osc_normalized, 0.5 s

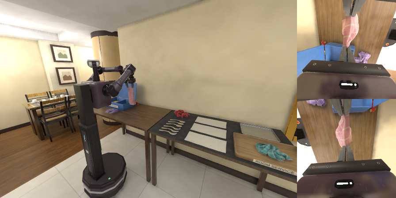R 564 -49 401, 20 12 -97, 98 0 20, 4. L 565 55 402, 20 -12 -97, -98 0 -21, 3. Base. Camera -634 -1132 656, 80 54 -26, 56 -83 -3

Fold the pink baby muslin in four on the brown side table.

[-0.411, -0.022, -0.231, 0.000, 0.098, 0.008, 1.00, -0.412, -0.017, -0.233, -0.002, 0.102, -0.002, 0.92, 0.000, 0.000, 0.000]
